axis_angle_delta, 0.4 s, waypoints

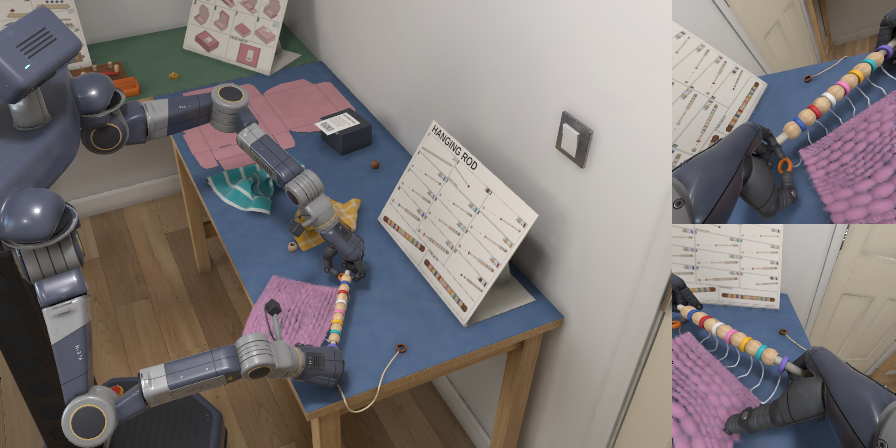R 562 -196 785, 9 48 -88, 100 -4 8, 36, tips 60 -13 115, 21 42 64, 5 33 87, -9 37 59, -15 24 69. L 606 43 808, -8 -7 -99, -91 41 4, 9, tips 18 -29 107, 18 -63 108, 6 -44 64, -10 -42 58, -22 -42 53. Base. Camera 570 -1165 1953, 1 78 -63, 100 -4 -2

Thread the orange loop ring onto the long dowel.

right position: 0.0 0.2 0.0; rotation: 0.81 -0.54 0.23 0.1; gripper: 3.6; thumb: 0.0 0.0 0.1; index: 0.0 0.0 -0.1; middle: 0.0 0.0 0.1; ring: 0.0 0.3 -0.2; little: 0.2 0.0 -0.1
left position: 0.1 -0.1 0.3; rotation: -0.49 0.65 0.58 17.5; gripper: 0.0; thumb: 0.0 -0.3 -0.1; index: 0.1 0.5 -0.2; middle: 0.0 0.0 0.0; ring: 0.0 0.0 0.0; little: 0.0 0.0 0.0
base: 0.0 0.0 0.0
